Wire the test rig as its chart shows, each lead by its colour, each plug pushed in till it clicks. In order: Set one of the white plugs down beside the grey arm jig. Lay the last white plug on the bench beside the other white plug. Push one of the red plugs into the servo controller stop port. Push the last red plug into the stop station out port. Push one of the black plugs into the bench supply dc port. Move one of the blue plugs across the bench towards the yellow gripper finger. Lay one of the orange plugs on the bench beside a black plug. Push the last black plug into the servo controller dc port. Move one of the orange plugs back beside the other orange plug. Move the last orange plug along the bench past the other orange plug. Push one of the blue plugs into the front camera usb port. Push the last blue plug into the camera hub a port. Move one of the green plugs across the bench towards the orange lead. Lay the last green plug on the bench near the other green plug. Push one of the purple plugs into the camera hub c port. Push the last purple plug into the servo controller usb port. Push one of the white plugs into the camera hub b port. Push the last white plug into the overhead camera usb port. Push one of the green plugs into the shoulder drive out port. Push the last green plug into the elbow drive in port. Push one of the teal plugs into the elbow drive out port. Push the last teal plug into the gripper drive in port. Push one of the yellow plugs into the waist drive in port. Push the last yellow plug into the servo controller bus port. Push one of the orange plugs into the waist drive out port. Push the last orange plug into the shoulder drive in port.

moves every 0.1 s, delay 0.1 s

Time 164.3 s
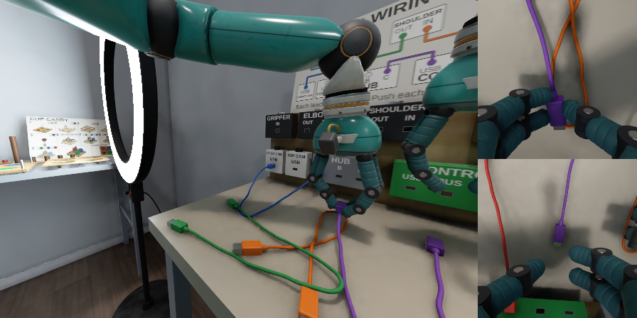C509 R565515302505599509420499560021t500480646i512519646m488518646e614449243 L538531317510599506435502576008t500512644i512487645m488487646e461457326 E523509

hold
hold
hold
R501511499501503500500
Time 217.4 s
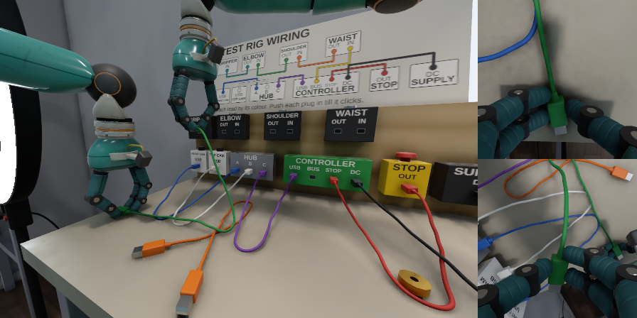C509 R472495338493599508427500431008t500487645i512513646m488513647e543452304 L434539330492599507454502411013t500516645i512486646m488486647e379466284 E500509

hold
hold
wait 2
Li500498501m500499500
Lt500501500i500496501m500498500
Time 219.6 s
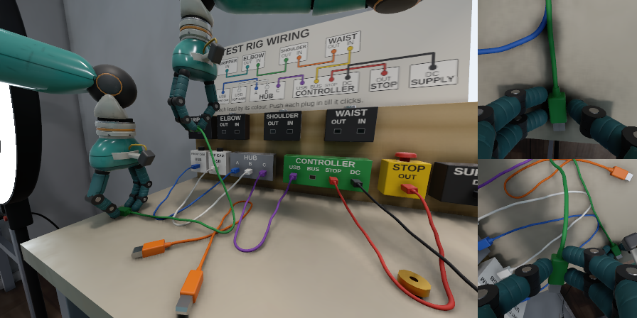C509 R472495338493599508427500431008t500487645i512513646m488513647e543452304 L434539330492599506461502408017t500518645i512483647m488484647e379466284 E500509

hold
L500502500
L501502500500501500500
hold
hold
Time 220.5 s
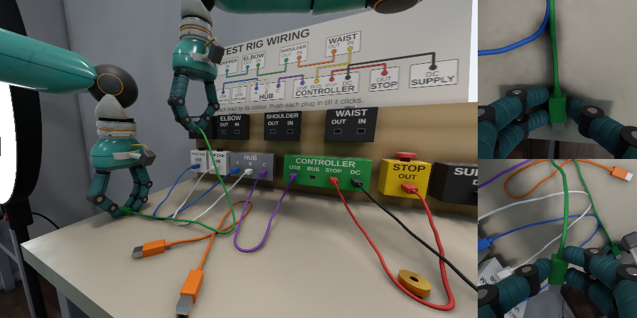C509 R472495338493599508427500431008t500487645i512513646m488513647e543452304 L434539331491599507461503408014t500516646i512484647m488486647e379466284 E500509

Lt500484493i500512495m500511495
Lt500475486i500520491m500519491
R500498500 L500500499t500472484i500522490m500521490
R500489500 L500493499i500523490m500522490
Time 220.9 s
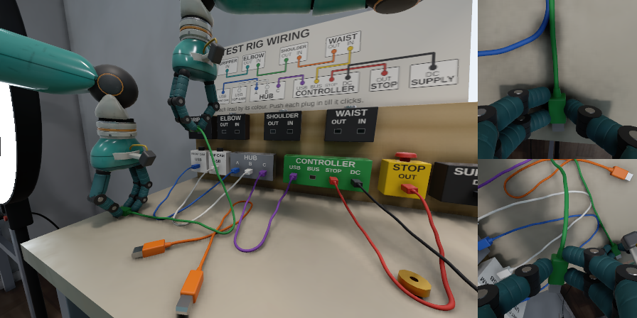C509 R472495338493599508427500431008t500487645i512513646m488513647e543452304 L434539330491599506461502408010t500514645i512486646m488487646e379466284 E500509

R500480500 L500482500
R501483500500501500500 L501466501500501500500t500479489i500519492m500518492
R502491500 L503454501500503500500t500482491i500516493m500515493
R503497501500502500500 L505449502500504500500
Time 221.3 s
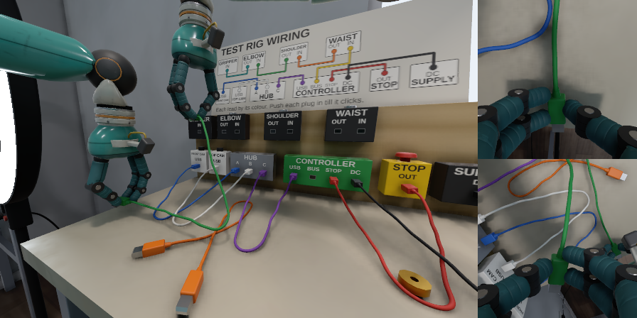C509 R472489338493599508427500432008t500487645i512513646m488513647e542449303 L435531330491599506460503408009t500513644i512486646m488487646e379463283 E500509

R505499501500504500500 L506448503500506500500e505478501
R507500501500505500500 L507449504500508500500m500515494e508479502
R508500501500505501500 L509449505500509500500e511479504
R510501501500506501500 L512451506500512500500
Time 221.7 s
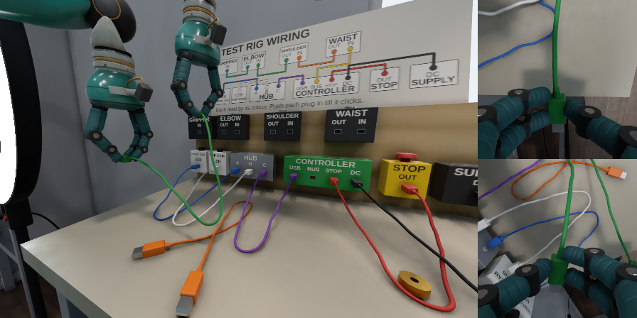C509 R474488339493599508424500436008t500487645i512513646m488513647e544448303 L437509332492599508452503412010t500513645i512486646m488487646e381454283 E500509

R512500501500508500500 L515455508500515500500
R513500502500510500500 L517469509500516500500
R514501503499510501500 L519483510501517500500
R515500503499510501500 L518493510501518500500
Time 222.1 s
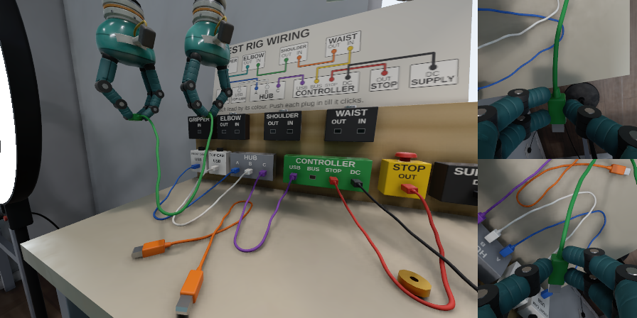C509 R479488339493599509416499445008t500487645i512513646m488513647e549449304 L443490335494599509435503424010t500513645i512486646m488487646e387447287 E500509

R515500502500510501500 L518497510501518500500
R515500501500510501500 L519500510501518500500
R515500502500510500500 L519501510501518500500
R515500502499510500500e513497499 L518500510501518499500
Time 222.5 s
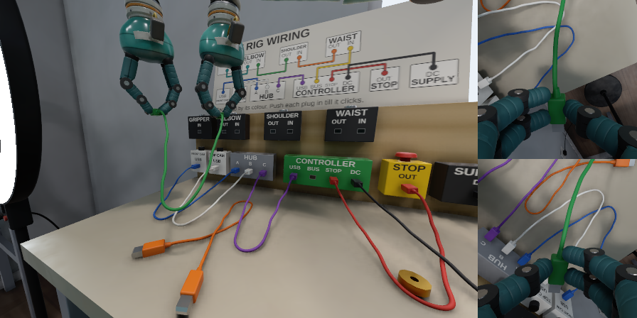C509 R486488340493599510409497459008t500487645i512513646m488513647e555449304 L452488340497599511416504445010t500513645i512486646m488487646e394448291 E500509

R515500502499510501500e515497498 L518500510501517499500
R514500502500510501500 L518500510500517500500
R514500502500510501500 L519500510500518500500e515498507
R515500503500510501500 L519500510501518499500
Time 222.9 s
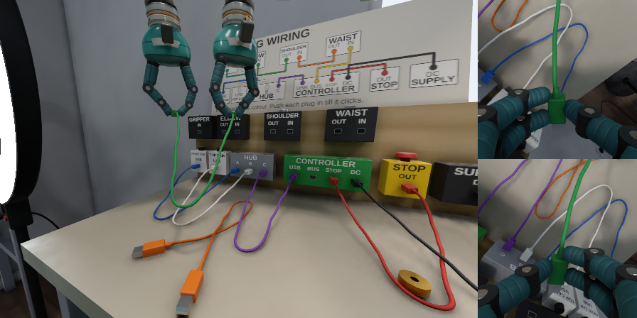C509 R492488341493599510404496473008t500487645i512513646m488513647e561448303 L460488344501599512405505469010t500513645i512486646m488487646e400449295 E500509

R515500502500510500500 L518499510501518499500
R515501502500510500500 L518501510500518499500
R514500502500510501500 L518500510501518499500
R514500502500510501500 L518500510501518500500
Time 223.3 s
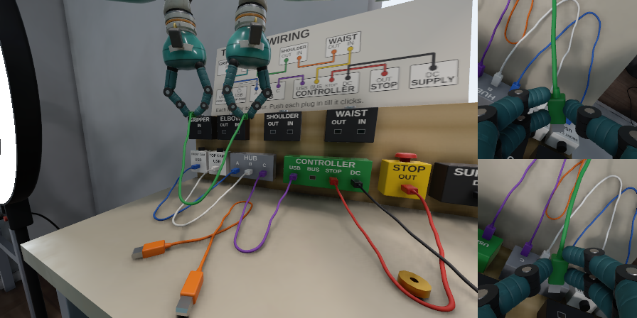C509 R499488342494599511401495489008t500487645i512513646m488513647e567449302 L468488348506599511400506497010t500513645i512486646m488487646e407449299 E500509

R514500502500510501500 L518500510501518500500
R515500502500510501500 L518500510500517499500
R515500502500510501500 L518500510500517499500
R515500502500511500500 L519500510501518500500
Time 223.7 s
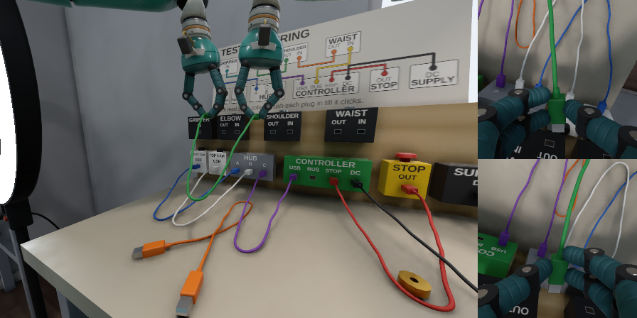C509 R506488343494599512400494504008t500487645i512513646m488513647e572449301 L476488353509599510403507524010t500513645i512486646m488487646e415450302 E500509

R514501502500510500500 L519501511501518500500
R513507502500509501500 L518508512500516499500
R511514502500508501500 L516517513500514499500
R507519501500505500500 L512522512500509500500
